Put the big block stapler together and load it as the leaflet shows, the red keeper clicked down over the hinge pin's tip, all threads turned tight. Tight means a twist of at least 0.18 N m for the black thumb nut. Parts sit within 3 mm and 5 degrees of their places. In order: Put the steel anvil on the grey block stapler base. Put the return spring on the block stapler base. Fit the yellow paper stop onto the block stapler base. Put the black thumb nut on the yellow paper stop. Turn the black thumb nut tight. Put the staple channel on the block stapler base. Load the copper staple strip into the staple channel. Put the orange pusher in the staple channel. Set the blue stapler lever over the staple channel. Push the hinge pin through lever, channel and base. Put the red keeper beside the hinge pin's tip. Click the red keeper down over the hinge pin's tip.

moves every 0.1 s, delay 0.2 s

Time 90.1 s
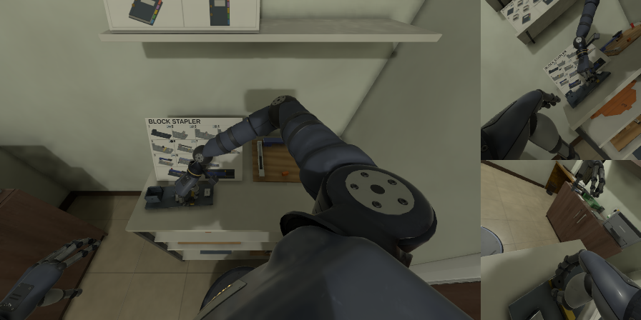C549 R446656331500600500423500436025t514526624i524567625m506566624r490543556l478542551e530567353 L395628267507591542485542411096t515512623i521394624m504394625r487393622l472396602e379551160 E459549

R499500499500447500500m500502500r500499506l501499505
R499499500500446500500t500499500i500501500m500501500
R500500500500446499500m500501500r500499505l500500503e450503480
R500500500501446499500m500500501r500500502l500500502
R500500500501446500500r500500502l500500502e457495479
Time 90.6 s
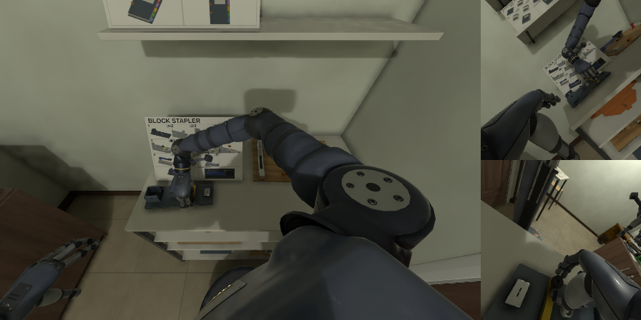C549 R446655330499600500503500400028t515525624i524568625m506569624r490541563l479540556e511573347 L395627267507591542485542411096t515512623i521394624m504394625r487393622l472396602e380551159 E459549

R501501500501446500500
R500500501501446500500
R500500501502452500500l501499501e479490488
R500499501502472500500
hold
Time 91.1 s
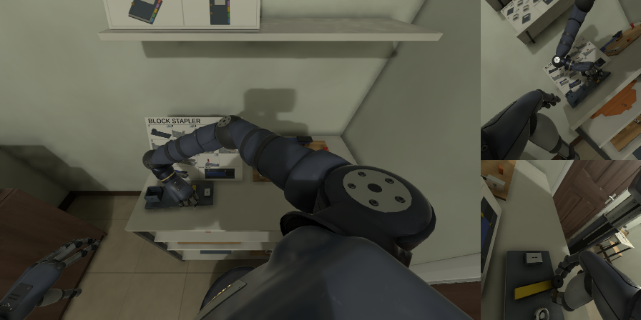C549 R446655330500600498586500448029t515524624i524569625m506569625r490540566l478540559e492572338 L395628267507591542485542411096t515512623i521394624m504394625r487393622l472396602e380551160 E459549

hold
hold
hold
Rt500501501m500498500
R500500500500502500500t500504501i500496501m500495500
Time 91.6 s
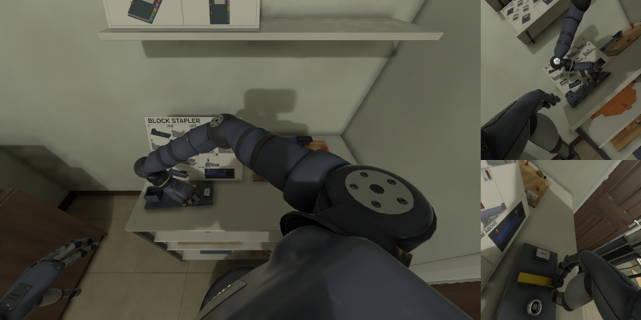C549 R446654330500600500596500471029t515524624i524569625m506569625r490540566l479539560e489569336 L395627267507591542485542411096t515512623i521394624m504394625r487393622l472396602e380551159 E459549

Rt500505500i500496500
R501500501500502500500i500496500
R501500500500503500500t500506498m500497499l500500499
R500500500500506500500t500501500i500498500m500499500l500501500
R500500500500523500500
R500500500500542500500e517506510
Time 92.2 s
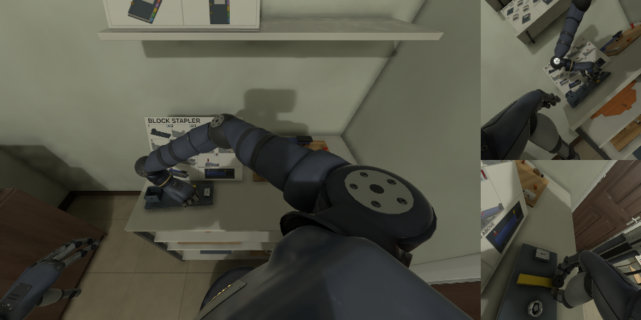C549 R446655330500600500595500468021t515529624i524565625m506564626r490540566l479539560e489570336 L395627267507591542485542411096t515512623i521394624m504394625r487393622l472396602e380551159 E459549

R500500501500552500500
R500500501500553500500t501502500i499498500l500499500e533504518
R500500501500553500500m500500499
R500500501500553500500e544500520
R500500500500553501500t501502499
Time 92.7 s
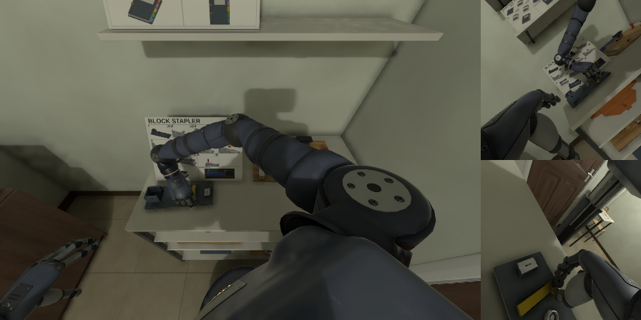C549 R446655330500600500549500413021t514529625i524565626m506564626r490540566l479539560e499573342 L395628266507591542485542411096t515512623i521394624m504394625r487393622l472396602e379551159 E459549

R501500500500553501500i500498499e549495517
R501500500500554501500t502502499
R501500500500552501500i500498499e540486511
R501499499500543501500t502503500
R501499499500534501500
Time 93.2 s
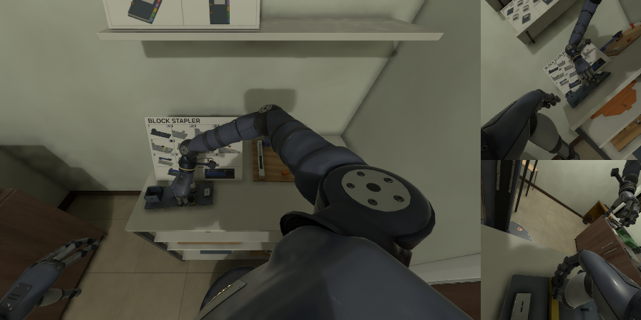C549 R446655330501600501454501411020t514529624i524564626m506564625r490540566l479539560e523571351 L395627267507591542485542411096t515512623i521394624m504394625r487393622l472396602e379551159 E459549

R500500499500529501500t503503499i500497499e502473504
R500500499500524501500t503504499
R500499499500513500500
Ri499498500
R500500499
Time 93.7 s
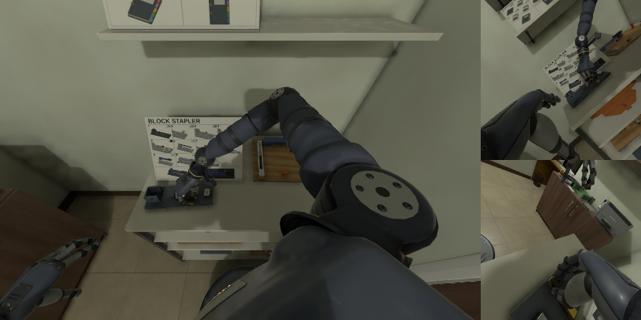C549 R446655331500600500410500456021t514528624i524564625m506564625r490540566l479539560e528559354 L395628266507591542485542411096t515512623i521394624m504394625r487393622l472396602e379551159 E459549

hold
Rt503506499
Rt503500500i499504500m500505501
R500500499500499500500i499505499
R500500499500498500500t503499499i500505499m500504500
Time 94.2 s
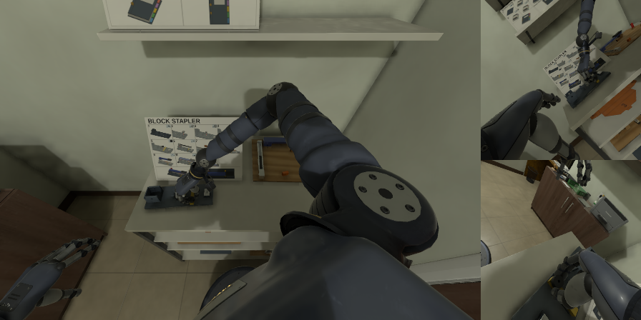C549 R446655330500600500409500459021t514528624i524564626m506564625r490540566l479539560e528557354 L395628266507591542485542411096t515512623i521394624m504394625r487393622l472396602e379551159 E459549

R500500500500498500500t503499500i501503500
R500499501500493500500
R500500500500481500500t500499500
R500500500500472500500t498499500
R500500500500467500500t497499500
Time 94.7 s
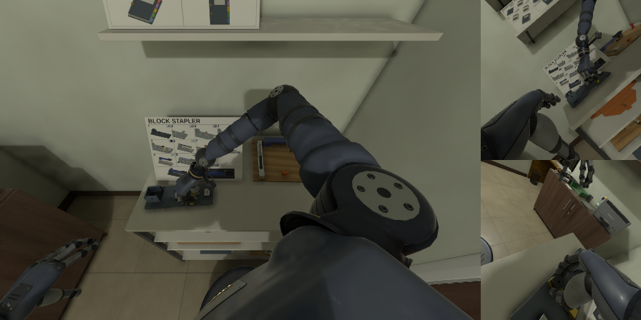C549 R446655330500600500411500454029t518526624i524569625m507569625r490540566l479539560e529560354 L395628267507591542485542411096t515512623i521394624m504394625r487393622l472396602e380551159 E459549

R500500500500459500500e476516494
R500500500500450500500
R499499499500446500500
R499500499500446500500e451505485
R499500500500446500500
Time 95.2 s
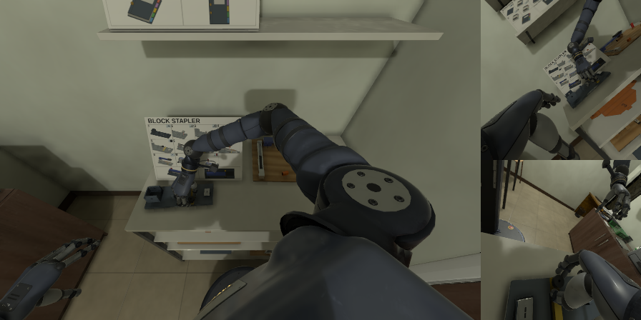C549 R446655330500600500452500412029t515525624i524570625m507569625r490540566l479539560e522571351 L395627267507591542485542411096t515512623i521394624m504394625r487393622l472396602e379551159 E459549

R500500500500446499500e452499479
R500500500501446499500
R500500500502446500500e463494480
R500500500501446500500
R500500501501450500500e476490486
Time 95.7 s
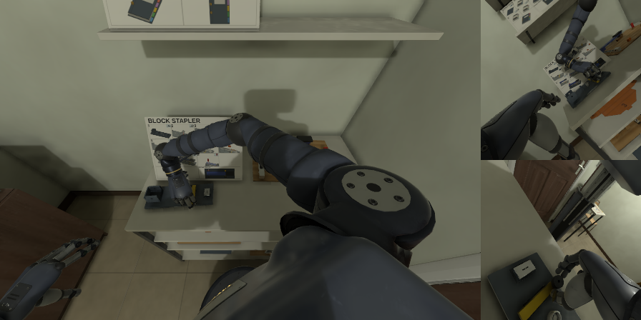C549 R446655330500600499556499417029t515525624i524570625m507569625r490540566l479539560e498573341 L395627267507591542485542411096t515512623i521394624m504394625r487393622l472396602e380551159 E459549

R500500502502468500500
hold
R501500501501498499500
hold
hold
